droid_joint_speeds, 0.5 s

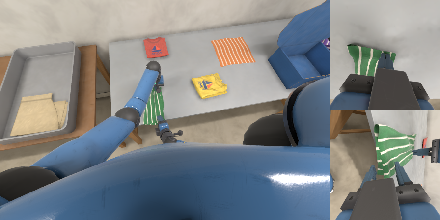R joints -57 -26 110 -46 -54 -16, 354 -34 803, 77 12 -63, 63 -5 77, 55. L joints -28 37 51 0 -83 20, 590 -59 815, 7 -4 -100, -14 -99 3, 2. Torso joints 692. Base. Camera 87 -12 1594, 39 -8 -92, -20 -98 0

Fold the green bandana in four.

[-0.04, -0.01, 0.06, -0.04, -0.07, 0.02, 0.42, 0.00, 0.00, 0.00, 0.00, 0.00, 0.00, 0.96, 0.000, 0.000, 0.000, 0.000]
